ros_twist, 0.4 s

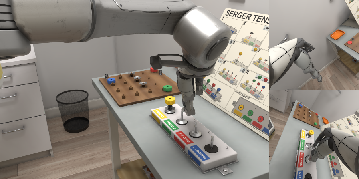R 632 -361 902, 5 -1 -100, 29 96 1, 8, tips 17 34 122, 18 68 123, 7 48 69, -11 45 62. L 584 338 1087, 0 0 -100, -100 0 0, 104, tips 9 10 133, 25 -112 135, 6 -113 135, -11 -113 131. Base. Camera 381 -900 1222, 20 89 -41, 97 -24 -4

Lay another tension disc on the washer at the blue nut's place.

right_twist: {linear: {x: 0.037, y: -0.182, z: -0.010}, angular: {x: -0.01, y: -0.02, z: 0.00}}
right_gripper: {position: 0.000}
right_thumb: {thumb_x: 0.000, thumb_y: 0.000, thumb_z: 0.000}
right_index: {index_x: 0.000, index_y: 0.000, index_z: 0.000}
right_middle: {middle_x: 0.000, middle_y: 0.000, middle_z: 0.000}
right_ring: {ring_x: 0.000, ring_y: 0.000, ring_z: 0.000}
left_twist: {linear: {x: 0.000, y: -0.001, z: 0.000}, angular: {x: 0.00, y: 0.00, z: 0.00}}
left_gripper: {position: 0.104}
left_thumb: {thumb_x: 0.000, thumb_y: 0.000, thumb_z: 0.000}
left_index: {index_x: 0.000, index_y: 0.000, index_z: 0.000}
left_middle: {middle_x: 0.000, middle_y: 0.000, middle_z: 0.000}
left_ring: {ring_x: 0.000, ring_y: 0.000, ring_z: 0.000}
cmd_vel: {linear: {x: 0.000, y: 0.000}, angular: {z: 0.000}}
